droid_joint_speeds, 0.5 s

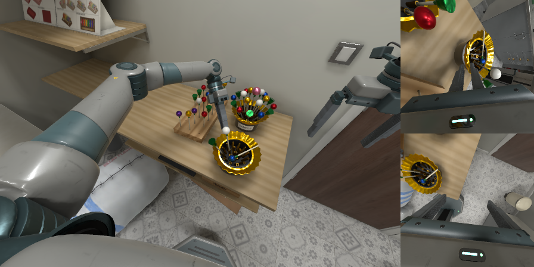R joints 122 53 -108 118 111 -89 62, 504 -282 326, 0 0 -100, 0 -100 0, 128. L joints 86 20 -97 64 129 -87 -15, 626 47 153, -48 -40 -78, -65 -43 63, 19. Torso joints 774. Base. Camera 132 21 647, 64 19 -75, 28 -96 0

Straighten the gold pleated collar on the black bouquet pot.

[0.00, 0.00, 0.00, 0.00, 0.00, 0.00, 0.00, 0.00, -0.08, 0.00, 0.00, 0.10, -0.05, 0.11, 0.05, 0.85, 0.000, 0.000, 0.000, 0.000]
